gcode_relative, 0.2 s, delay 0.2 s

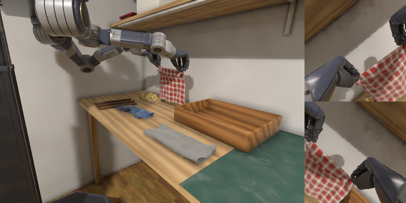R 650 -71 1005, 49 10 -87, 85 16 50, 0, tips 13 42 124, 20 52 126, 3 47 124, -13 47 122, -28 49 109. L 649 126 1015, 49 -9 -87, -86 14 -50, 0, tips 13 -43 124, 22 -50 126, 5 -48 125, -13 -47 122, -28 -49 109. Base. Camera 0 -721 1070, 56 78 -27, 82 -58 1

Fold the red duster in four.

T1 G91 G1 X20.9 Y0.6 Z-0.9 A0.5 B-1.6 C0.1 S0.3
T2 G91 G1 X20.9 Y0.4 Z-0.1 A-0.3 B-1.5 C0.0 S0.0
